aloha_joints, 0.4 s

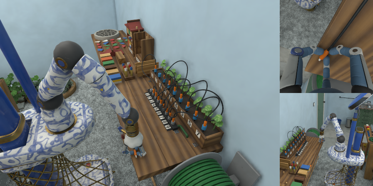R joints 47 35 13 118 -20 26 -19, 393 -250 0, 3 -5 -100, 100 0 3, 17, tips 0 -16 132, 14 8 132, -14 9 133. Torso joints 521. Base. Camera 278 -726 750, 24 76 -61, 95 -32 -3
[0.822, 0.607, 0.226, 2.061, -0.344, 0.451, -0.333, 0.12, 0.000, -0.016, 0.132, 0.014, 0.008, 0.132, -0.014, 0.009, 0.133, 0.521, 0.000, 0.000, 0.000]

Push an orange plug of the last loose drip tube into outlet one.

[0.821, 0.610, 0.225, 2.061, -0.345, 0.449, -0.332, 0.00, 0.000, -0.012, 0.130, 0.007, 0.004, 0.128, -0.007, 0.004, 0.128, 0.521, 0.000, 0.000, 0.000]
